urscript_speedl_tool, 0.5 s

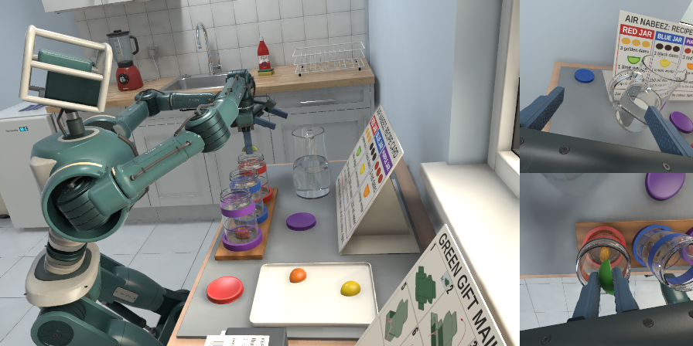R -88 440 1225, 1 100 -1, 6 -1 -100, 18. L 11 420 1423, 86 36 -37, -39 0 -92, 110. Base. Camera 637, -5 39 92, 99 12 0

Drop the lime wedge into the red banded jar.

speedl(in_tool([-0.001, -0.007, 0.148, 0.00, -0.01, 0.36]), a=5) # right
rq_move(219) # right
speedl(in_tool([0.000, 0.000, 0.000, 0.00, 0.00, 0.00]), a=5) # left
rq_move(1) # left
set_base([0.000, 0.000, 0.000])
